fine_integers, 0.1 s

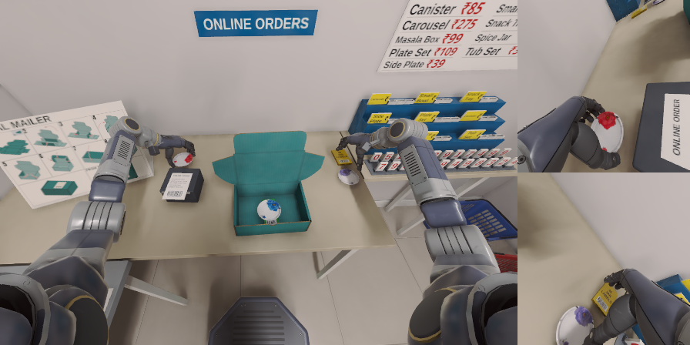R 632 -357 937, 2 -4 -100, 92 40 1, 96, tips 15 -12 123, 21 106 124, 4 106 125, -13 106 121, -28 105 102. L 660 319 899, 1 -2 -100, -70 72 -2, 78, tips 15 -3 124, 21 -95 126, 4 -96 125, -13 -91 121, -28 -92 108. Base. Head 0 50. Camera 112 0 1471, 64 0 -77, 0 -100 0
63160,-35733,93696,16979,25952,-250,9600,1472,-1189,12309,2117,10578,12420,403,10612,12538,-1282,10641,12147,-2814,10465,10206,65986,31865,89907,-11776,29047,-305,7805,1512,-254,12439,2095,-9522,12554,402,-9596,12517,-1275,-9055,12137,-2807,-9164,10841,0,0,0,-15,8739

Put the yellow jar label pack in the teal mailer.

67382,-36392,92708,18903,24462,-343,9600,1480,-1199,12310,2113,10589,12419,405,10631,12535,-1278,10659,12142,-2834,10516,10154,65985,31877,90428,-11785,29067,-326,6318,1489,-1482,12446,2069,-8779,12640,416,-9109,12521,-1276,-9025,12138,-2805,-9161,10846,12,13,-1,-13,8735
